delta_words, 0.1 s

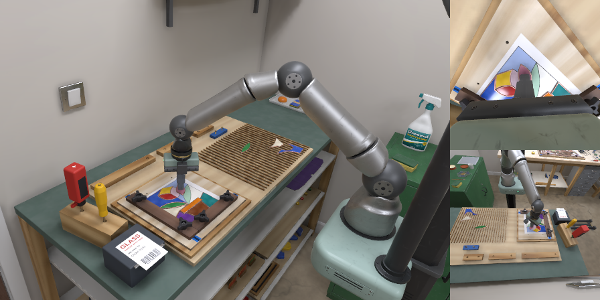R -92 707 930, 0 100 0, 98 0 18, 0. Base. Camera 762, 4 51 86, 100 -8 0

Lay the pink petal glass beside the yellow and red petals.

R down 2 open 1 B500500500
